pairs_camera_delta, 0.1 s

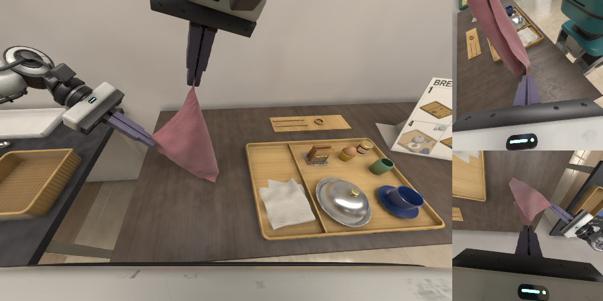R -66 -149 308, -32 29 90, -94 0 -34, 2. L -215 -25 430, 69 55 47, -26 80 -54, 2. Base. Head 0 52. Camera 1361, 0 -62 -78

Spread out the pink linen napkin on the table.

R: position x=+5 y=-7 z=+11 rotation rx=-3.5 ry=+4.6 rz=+6.6 grip=-2 | L: position x=-8 y=-14 z=+0 rotation rx=+2.0 ry=-3.5 rz=-0.4 grip=-2 | base forward=+0 left=+0 turn_left=+0.0 | head pan=+0.2 tilt=-0.1
